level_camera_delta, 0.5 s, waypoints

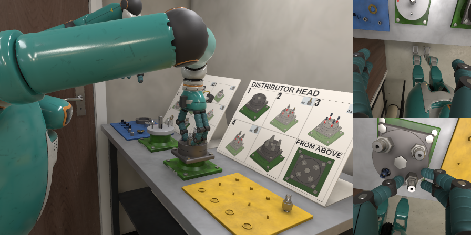R 48 246 755, 0 100 1, 67 1 -74, 26, tips 0 -22 145, 12 22 146, -12 21 146. L -155 81 942, 0 100 0, 49 0 -87, 126, tips 0 75 145, 12 -74 147, -12 -74 147. Base. Camera 355, 1 23 97, 100 -2 0

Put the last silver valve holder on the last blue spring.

R509450491500496500498t500502500i500497500m500498500 L500500500
